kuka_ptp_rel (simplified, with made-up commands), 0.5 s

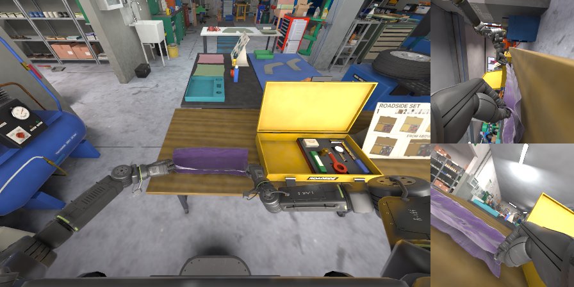R joints 60 49 -114 112 -34 -63 128, 497 -150 829, 53 20 -83, 85 -1 53, 0, tips 13 35 104, 15 42 105, 4 36 105, -11 38 102, -23 39 92. L joints 13 49 -33 88 130 -41 -135, 507 201 839, 67 -38 -64, 14 91 -39, 0, tips 12 -32 105, 15 -41 105, 5 -39 106, -10 -39 103, -23 -40 92. Torso joints 752. Base. Head 0 48. Camera 132 0 1421, 67 0 -74, 0 -100 0

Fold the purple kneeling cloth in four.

R: PTP_REL {A1 -0.56, A2 0.30, A3 0.14, A4 0.73, A5 -0.39, A6 -0.54, A7 -0.32}
L: PTP_REL {A1 -0.95, A2 0.56, A3 0.33, A4 1.10, A5 -0.17, A6 0.33, A7 0.33}
